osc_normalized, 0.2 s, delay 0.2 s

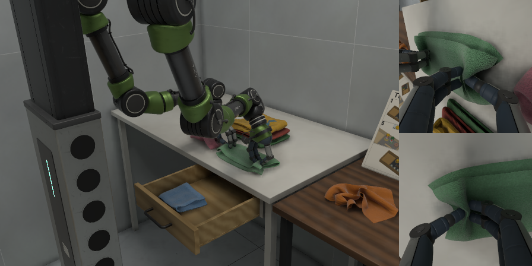R 543 -77 800, 4 4 -100, 0 100 4, 4, tips 0 -9 140, 12 13 143, -12 12 143. L 540 90 815, 5 -61 -79, 0 79 -61, 3, tips 0 7 141, 12 -12 146, -12 -12 146. Base. Camera -414 -1013 1479, 55 74 -38, 79 -61 -5

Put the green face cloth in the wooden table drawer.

[0.000, 0.009, 0.001, 0.000, 0.000, 0.000, 1.00, 0.000, 0.026, -0.011, 0.000, -0.024, -0.007, 0.000, -0.026, -0.007, 0.000, 0.000, 0.000, 0.000, 0.000, 0.000, 1.00, 0.000, 0.000, 0.000, 0.000, 0.000, 0.000, 0.000, 0.000, 0.000, 0.000, 0.000, 0.000]
